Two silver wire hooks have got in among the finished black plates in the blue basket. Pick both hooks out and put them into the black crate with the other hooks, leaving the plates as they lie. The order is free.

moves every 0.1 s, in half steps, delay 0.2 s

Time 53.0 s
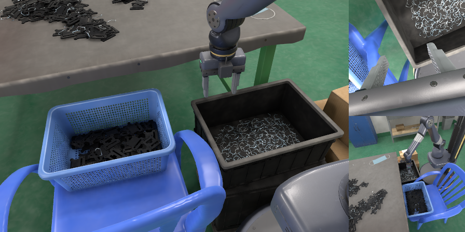C545 R519623396500600501599500513070e555503347

R399480472504488501500
R393494472504488501500
R393506472503488503500
R396518472503488503500
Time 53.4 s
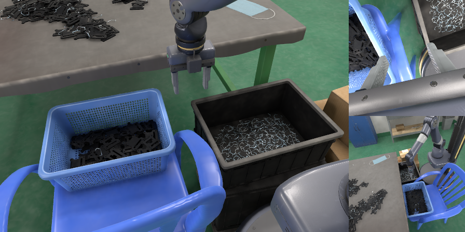C545 R497617390499600503598500522070e545506343

R398524474504488501500
R396532472504488501500
R401540473503488503500
R406546476503490503500
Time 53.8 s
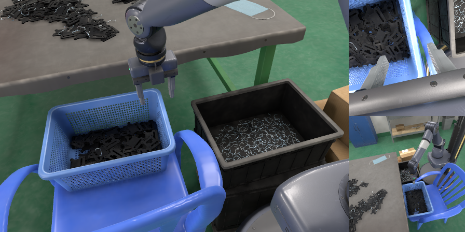C545 R474621384499600506595499531070e531516341

R406552476504490501500
R409556476504488501500
R414560477504488501500
R421560481503492503500
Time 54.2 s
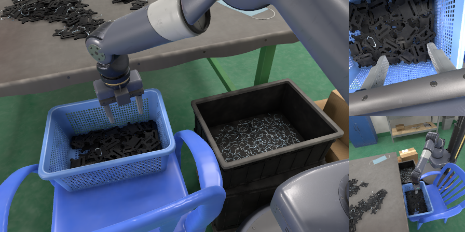C545 R455631379498600508593499537070e521527340

R430558483503494503500
R448544486
R468530491
R484512497
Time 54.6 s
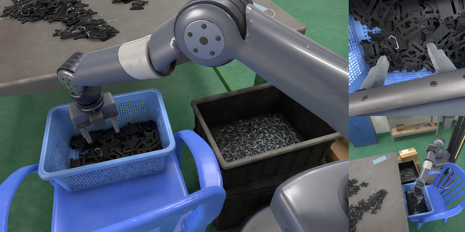C545 R436645374497599510590498544070e508550338

hold
hold
hold
R501518501500496500460
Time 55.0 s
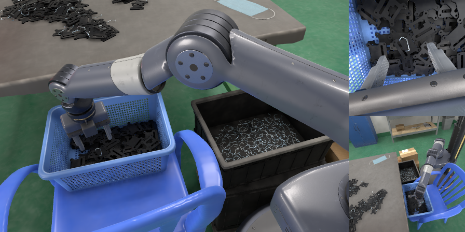C545 R433648374497599510590499544070e507554338

R502536504499492499460
R502544504497490500460
R502538504499492501460
R500528503500496500463
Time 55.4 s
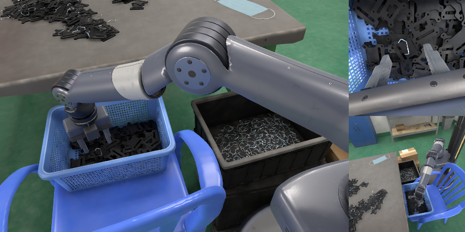C545 R433655374496600509588499548050e506559339

R501520501
R501512501
R503510500
hold
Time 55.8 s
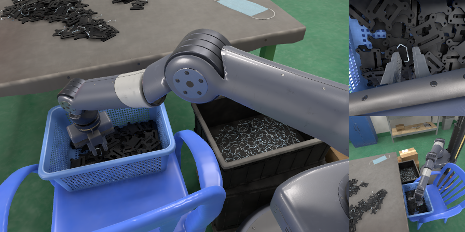C545 R433660375496600509587499550014e505563340

R501500499
R501500499500500500487
hold
hold
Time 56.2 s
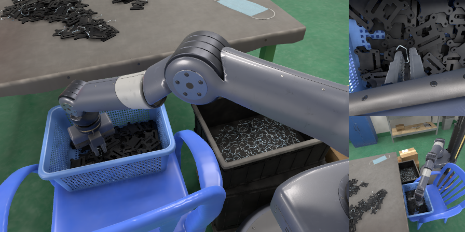C545 R433661375496600509587499550013e505563340

hold
hold
hold
hold
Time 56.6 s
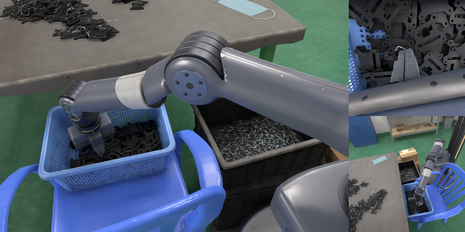C545 R433661375496600509587499550000e505563340

hold
R500492500
R503480500
R506464500
R513452501
R520440499
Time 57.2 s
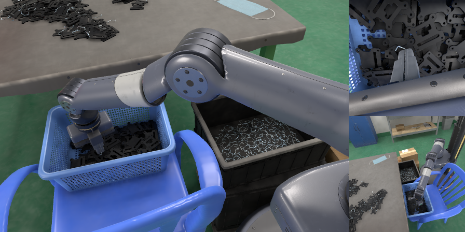C545 R433658375496600509587499550000e506562340

R525436498
R524444500
R520460499
R511478499
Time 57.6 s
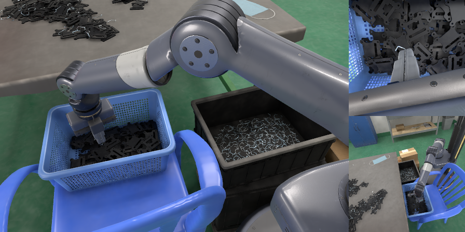C545 R438645375496600509587499550000e510546339

hold
hold
R501498499
R504496498
R519482503
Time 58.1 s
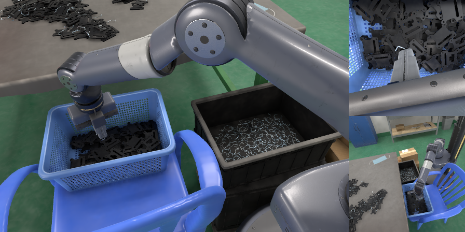C545 R439642375496600509587499550000e511544339

R537466509
R558448516499502501500
R572436518497504500500
R583432520497506500500
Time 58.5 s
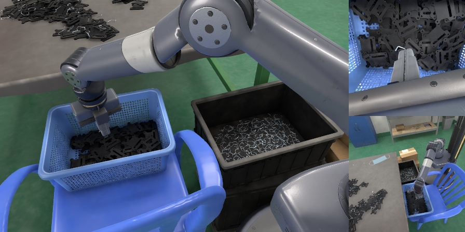C545 R444637376496600509587499550000e516534339

R586436520497508500500
R589440523496508499500
R594444524496508499500
R596450524497508497500
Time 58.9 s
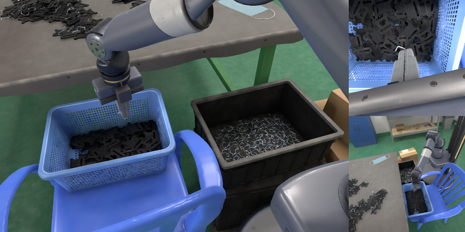C545 R462623381496600507589501545000e529517340

R599456524497510497500
R601464525496510499500
R602468526496508499500
R604476528497508497500
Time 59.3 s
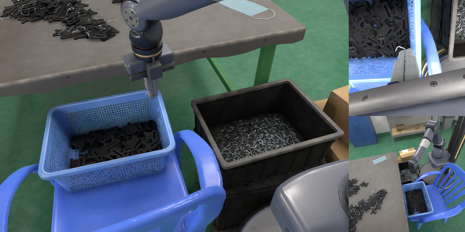C545 R480614386497600505592501540000e540508340

R605486526497508497500
R605496526496508499500
R604506528497508500500
R602520526499508499500
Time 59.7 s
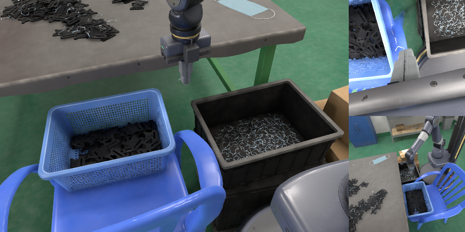C545 R505609392498600502594502534000e556500341

R598534525497508497500
R592548526497508497500
R586560523497508497500
R578570521496508499500
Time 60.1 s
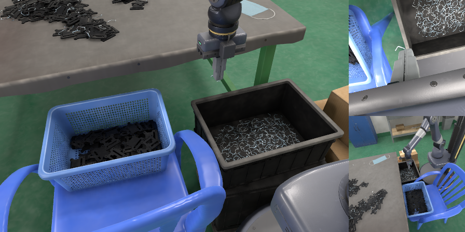C545 R527615398498600499596502528000e563499346

R572576518497508500500
R568584517499510499500
R560586516497508497500
R556590515497508497500
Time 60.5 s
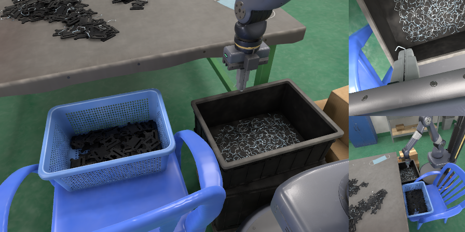C545 R543631403498600497598502522000e566506358

R552592514499508499500
R548594513499508499500
R545596513499508499500
R540596512499508499500
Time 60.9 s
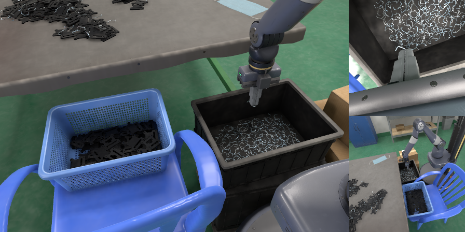C545 R554648405500600495599501516000e567515369

R539598510497508497500
R539598510497508497500
R536598511499508499500
R536596511499508499500
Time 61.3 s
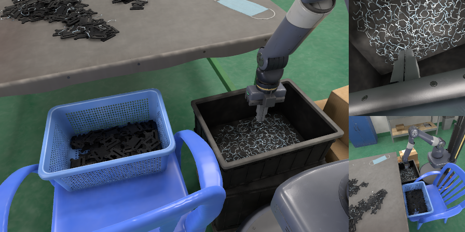C545 R563670408500600492599500510000e570532382

R533588508499506499500
R529570507
R522554506
R514540505
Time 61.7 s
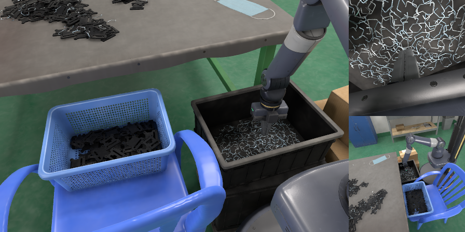C545 R571691410501599490600499505000e574551391

R510530504500502500500
R506516502
R503504500
hold
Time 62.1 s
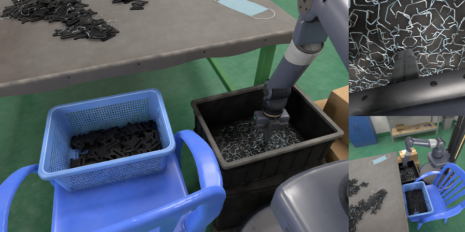C545 R575702411501599490600499504000e577561394

hold
R500498500500500500522
hold
hold
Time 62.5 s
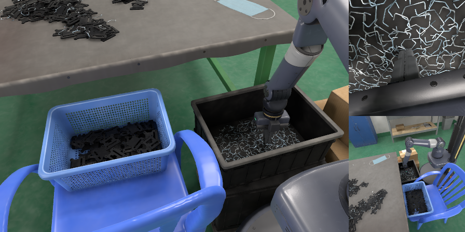C545 R575702411501599490600499504005e577561394

hold
R501494499501500501510
R501476499
R501452499500500500510
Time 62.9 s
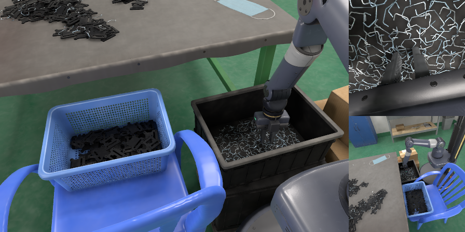C545 R575702411501599490600499504027e577561394

R499424499
R499402499500500500510
R500392497
R501392496500500500511
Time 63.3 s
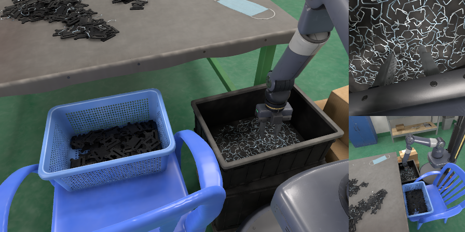C545 R575686411501600490600500504050e577546390

R501394496
R500396497500500500511
R500402497
R500412497499500499510
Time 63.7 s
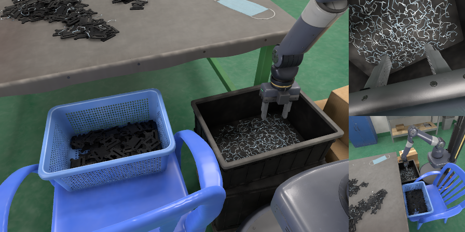C545 R575666411501600491600500504065e578531383

R501432499
R501456499
R500478500
R500492500
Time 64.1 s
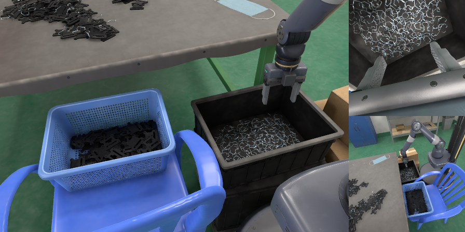C545 R575649411501600490600499504080e579517374

hold
hold
hold
hold
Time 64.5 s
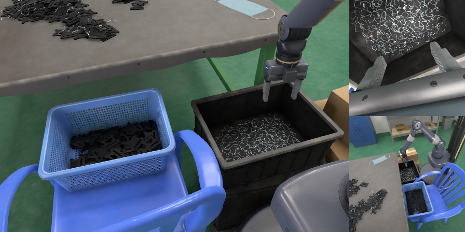C545 R575647411501599490600499504080e580516372

hold
hold
hold
hold
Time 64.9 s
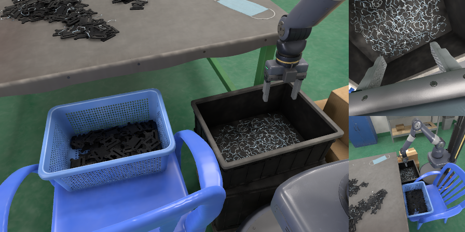C545 R575647411501599490600499504080e580516372

hold
hold
hold
hold
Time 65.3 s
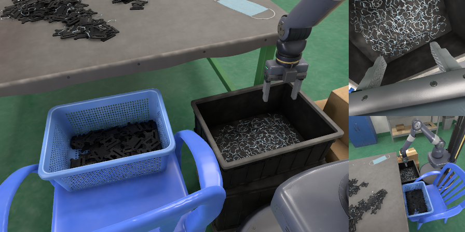C545 R575647411501599490600499504080e580516372

done
